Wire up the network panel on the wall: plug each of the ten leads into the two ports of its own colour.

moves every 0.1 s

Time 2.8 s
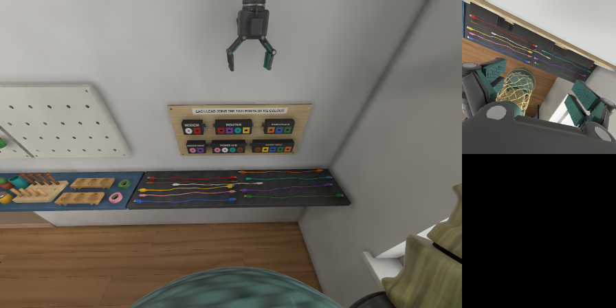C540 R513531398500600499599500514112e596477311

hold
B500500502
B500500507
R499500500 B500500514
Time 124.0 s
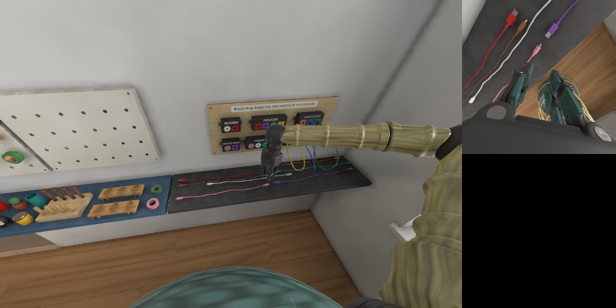C540 R543645380500600499560499420033e647561330

R494532528501519500500e485511518
R497530531501519500500
R500530534501519501503
R503528535501518501504
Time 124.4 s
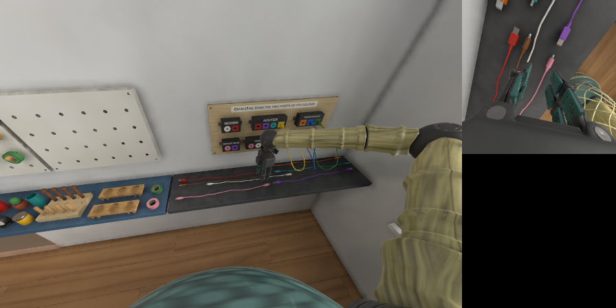C540 R541658393500600500535500406039e640565337

R504522529501514500500e489510511
R504514521501510500500e493509507
R502507511501505500500e496506504
hold
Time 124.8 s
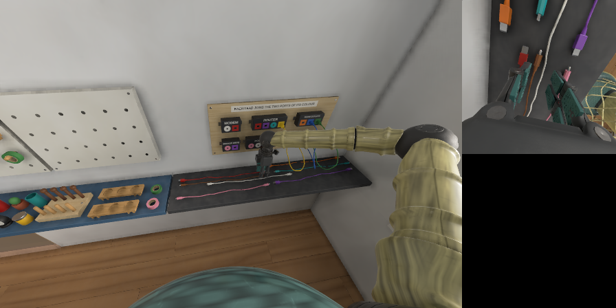C540 R543667404500600500516500401040e636568341

hold
R500500500
hold
hold
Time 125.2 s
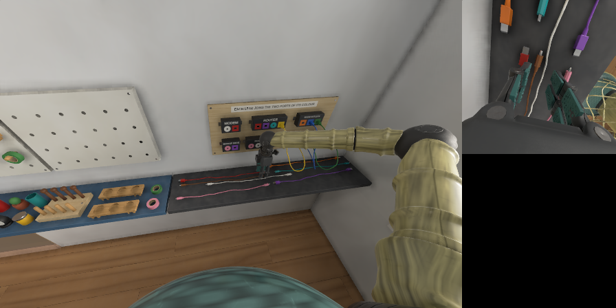C540 R543667404500600501516501401040e636568341

hold
R500508504500501500479
R501517508500502500500
R502521507
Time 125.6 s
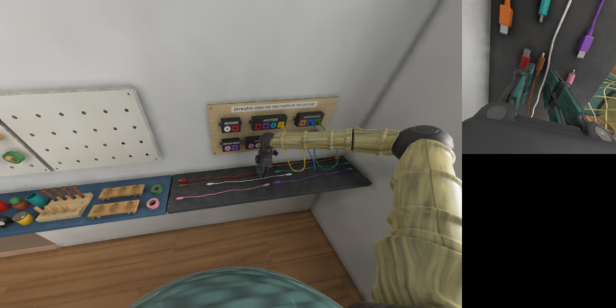C540 R543671406500600500515500401020e635570342

R501518503
R500510500
hold
hold
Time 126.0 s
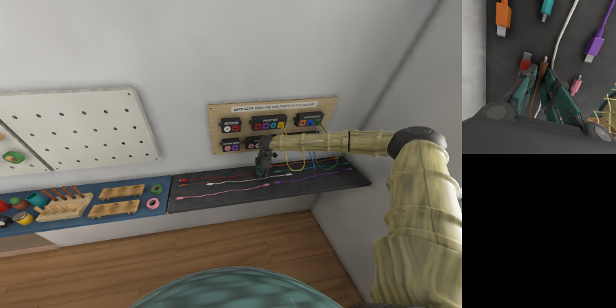C540 R544675407500600500515500401019e634571343

R499505500500500500507
hold
R499504499500500501513
hold
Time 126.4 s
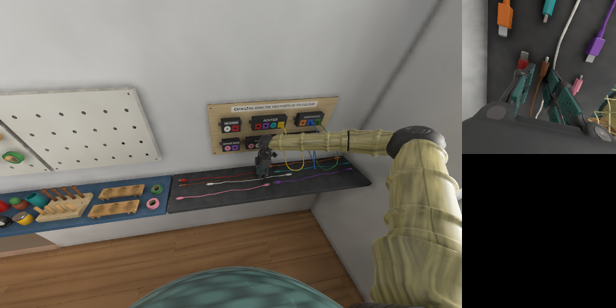C540 R543674408500600500515500401033e634571343

R500502498
R500499499e504503497
R500496499500500500486
R500496499
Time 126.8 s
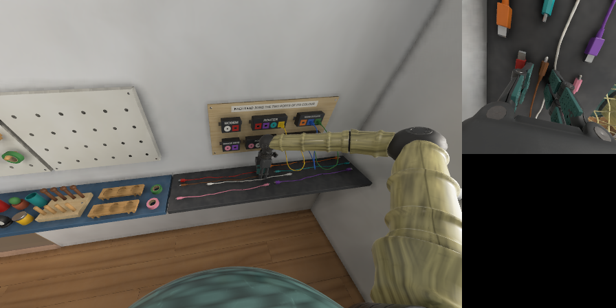C540 R544674407500600500515500401032e634571343

hold
R499499499
hold
R500504500
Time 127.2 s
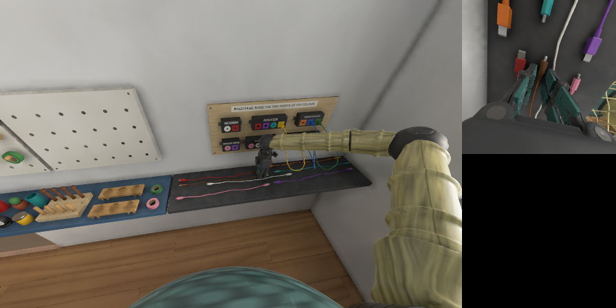C540 R543673407500600500515500401020e635571342

R500508500
R499507500
hold
hold
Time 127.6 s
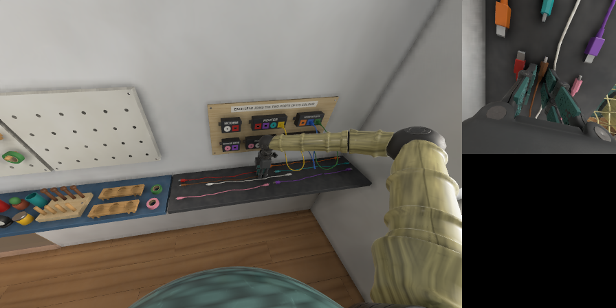C540 R543675407501600500515500401020e634571343

hold
R499504500501500501480
hold
hold
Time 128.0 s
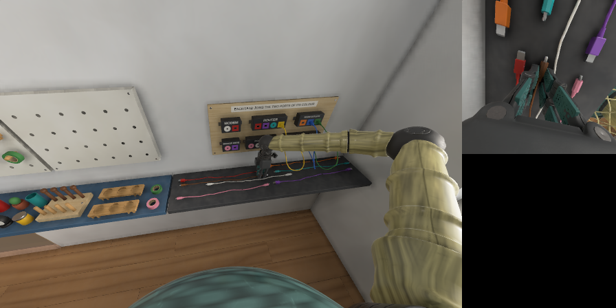C540 R543675407500600500515500401012e634571343

hold
hold
hold
hold
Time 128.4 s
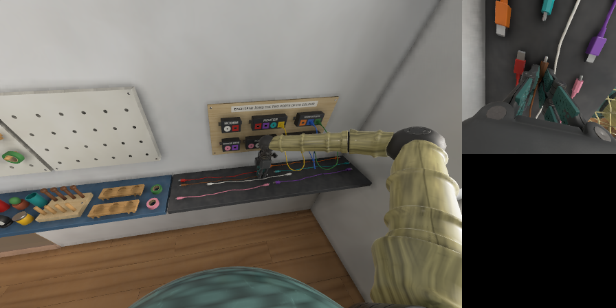C540 R543675407500600501515501401012e634571343

hold
R500493497
R501482494
R500473491500498500500e507490493
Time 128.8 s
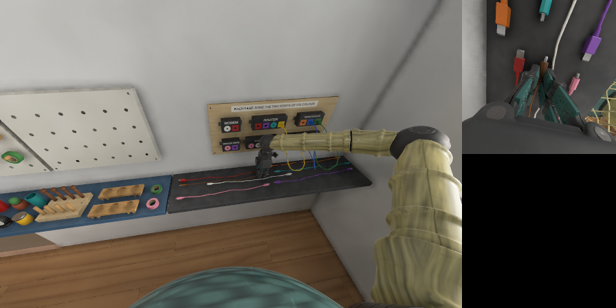C540 R543672406500600501515501401012e635569341

R498468487500495499500e508489492
R494465482500489498500e506486493
R491460477500484498500e506481492
R491459474500482497500e506482492
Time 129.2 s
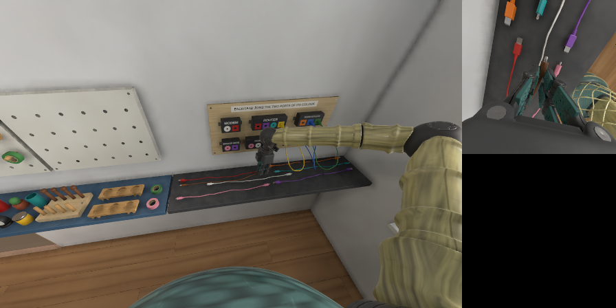C540 R541657398501600502530501404012e639563338

R493459474500482497500e507484491
R499461473500482498500
R506464472501481498500
R513468473501481498500
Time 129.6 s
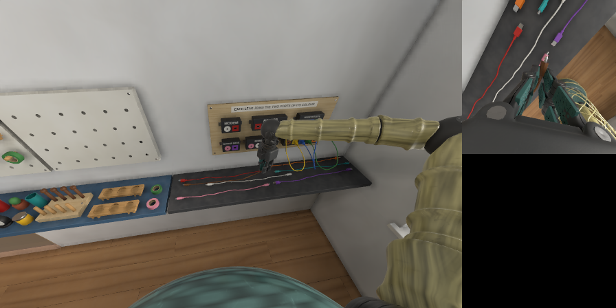C540 R541640387504600504554501416012e644557332

R518471475501481498500
R524474476500481498500e525499470
R529477476501482498500e527504466
R533479477501482498500e530507461
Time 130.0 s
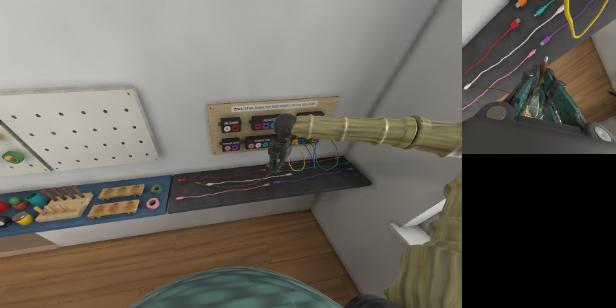C540 R551629376505600507576501435012e655555319

R535480478501481498500
R533483484501481498500
R531486491501482498500
R530489500501482498500
